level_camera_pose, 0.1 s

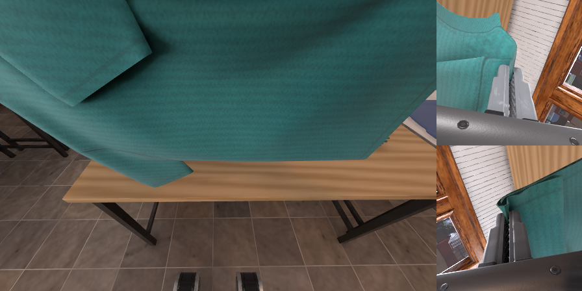R 300 -107 207, -1 60 80, 1 80 -60, 3. L -311 -106 196, -2 60 80, -1 -80 60, 4. Base. Head 0 45. Camera 1255, 0 71 71, 100 0 0
R575473302499560580501580440003 L422473299498560580499420560004 B500500500 E500500

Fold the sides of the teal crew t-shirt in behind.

R575472299498558582501582442000 L422472296498558582499418558000
